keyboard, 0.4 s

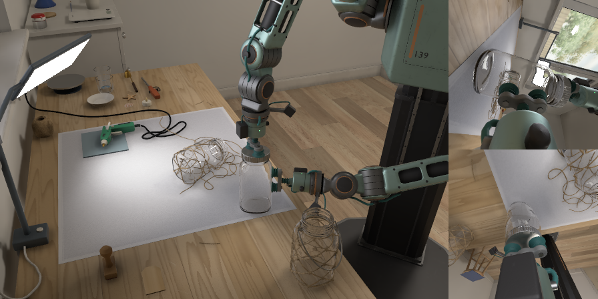R 65 615 974, -1 100 -3, -32 3 95, 0. L 107 690 965, -98 0 18, 0 -100 1, 0. Camera 777, -1 52 85, 100 2 0

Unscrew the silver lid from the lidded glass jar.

R> r2 e3 L> f1 w3 e1
